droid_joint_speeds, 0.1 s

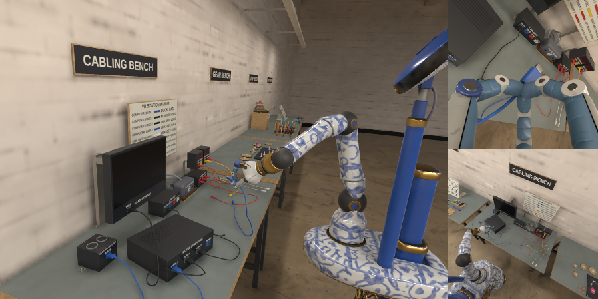R joints -5 10 41 110 -71 61 167, 536 172 308, 76 -34 -56, -11 -91 39, 0, tips 0 -9 134, 5 3 132, -8 6 134. Torso joints 529. Base. Camera 266 1195 702, 29 -93 -24, -95 -31 6

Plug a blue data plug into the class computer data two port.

[-0.10, 0.14, 0.00, 0.11, -0.13, -0.01, 0.18, 0.87, 0.000, 0.000, 0.000, 0.000, 0.000, 0.000, 0.000, 0.000, 0.000, 0.000, 0.000, 0.000, 0.00]
